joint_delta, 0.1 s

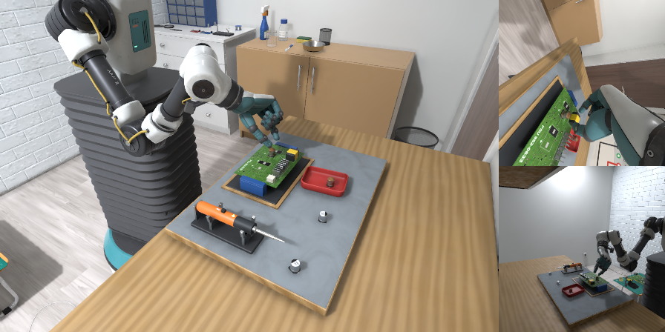R joints 37 8 113 40 -97 -75, 588 -177 104, 61 -8 -79, 13 99 0, 12, tips 15 28 125, 15 65 126, 7 44 74, -10 40 66, -22 39 60. Torso joints 250. Base. Camera 793 -788 475, -33 75 -58, 92 39 -1

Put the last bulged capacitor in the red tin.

R475496537491492513500t500500500i500500500m500500500r500500500l500500500 B500500500
